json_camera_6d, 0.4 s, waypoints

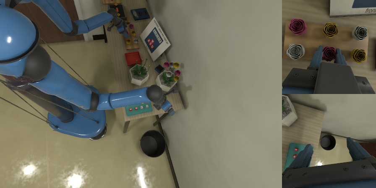R 146 73 890, 38 34 86, 57 64 -51, 94. L -121 -495 1290, 36 28 89, 15 92 -35, 35. Base. Camera 1856, 14 -37 -92
{"right": {"position": [0.146, 0.073, 0.890], "rotation": [0.726, -0.686, -0.050, 0.574, 0.644, -0.505], "gripper": 0.094}, "left": {"position": [-0.121, -0.495, 1.290], "rotation": [0.919, -0.264, -0.292, 0.153, 0.923, -0.354], "gripper": 0.035}, "base": [0.000, 0.000, 0.000]}

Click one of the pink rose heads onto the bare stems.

{"right": {"position": [0.146, 0.073, 0.890], "rotation": [0.726, -0.686, -0.050, 0.574, 0.644, -0.505], "gripper": 0.094}, "left": {"position": [-0.118, -0.501, 1.272], "rotation": [0.920, -0.264, -0.291, 0.153, 0.923, -0.353], "gripper": 0.025}, "base": [0.000, 0.000, 0.000]}
